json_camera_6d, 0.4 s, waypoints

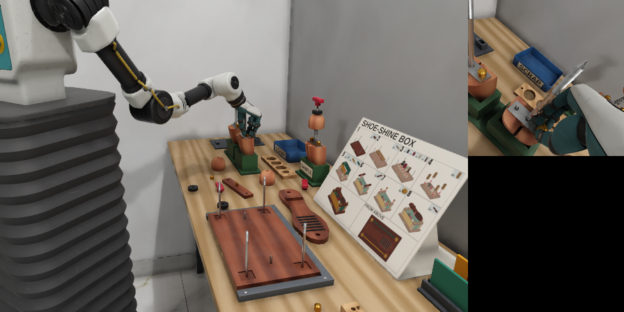R 48 -91 1420, -6 90 44, 88 -15 45, 4, tips 15 37 125, 24 55 125, 6 58 126, -10 43 56, -22 42 51. Base. Camera 536, -1 -94 -33
{"arm": {"position": [0.048, -0.091, 1.420], "rotation": [-0.468, -0.414, 0.781, 0.881, -0.155, 0.447], "gripper": 0.004, "thumb": [0.015, 0.037, 0.125], "index": [0.024, 0.055, 0.125], "middle": [0.006, 0.058, 0.126], "ring": [-0.010, 0.043, 0.056], "little": [-0.022, 0.042, 0.051]}, "base": [0.000, 0.000, 0.000]}

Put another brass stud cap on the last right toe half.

{"arm": {"position": [0.048, -0.091, 1.419], "rotation": [-0.476, -0.412, 0.777, 0.877, -0.159, 0.454], "gripper": 0.007, "thumb": [0.015, 0.035, 0.125], "index": [0.024, 0.057, 0.125], "middle": [0.006, 0.060, 0.126], "ring": [-0.010, 0.043, 0.056], "little": [-0.021, 0.042, 0.051]}, "base": [0.000, 0.000, 0.000]}
